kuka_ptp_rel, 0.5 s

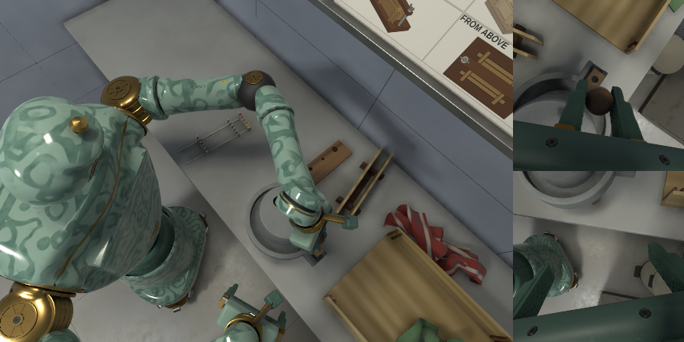R joints 95 48 -68 113 -115 100 -39, 495 -136 237, 12 40 -91, 96 -29 -1, 110. L joints 111 17 -87 85 -130 98 22, 612 29 249, 38 -11 -92, -28 -96 0, 26. Torso joints 239. Base. Camera 480 -137 982, -6 39 -92, 98 20 2

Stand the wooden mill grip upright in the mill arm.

R: PTP_REL {A1 0.01, A2 -0.05, A3 -0.03, A4 -0.07, A5 -0.01, A6 0.00, A7 -0.02}
L: PTP_REL {A1 -2.39, A2 -1.68, A3 -0.22, A4 -4.51, A5 -0.06, A6 -2.78, A7 -1.32}
L: GRIP(16.6)
